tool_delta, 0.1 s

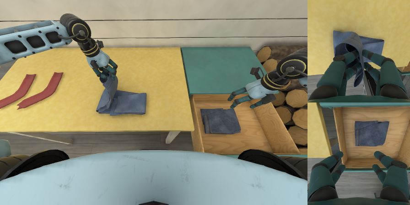R 387 434 229, 0 100 0, 100 0 0, 69, tips 19 -43 131, 19 43 131, -19 42 131, -19 -42 131. L -218 415 370, 13 99 1, 99 -13 0, 0, tips 18 13 128, 19 1 131, -19 2 128, -19 18 130. Base. Head 0 62. Camera 1402, -1 88 47, 100 1 0

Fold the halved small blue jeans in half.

R501496498499500500501t500500500i500500500m500500500r500500500 L500495500499500500501t500478489i500537465m500532471r500459473 B500499500
